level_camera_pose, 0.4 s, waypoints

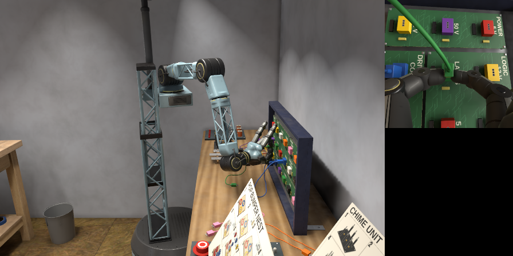R 388 557 1508, 83 -6 55, -5 -100 -4, 6, tips 0 -17 157, 30 126 156, 0 12 160, -30 123 159. Base. Camera 753, -1 28 96, 100 5 0
R597639627583494555495400496006t500500500i500500500m500500500r500500500 B500500500

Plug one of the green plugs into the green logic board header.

R598639627584493554495400496000t500522484m500466474r500503497
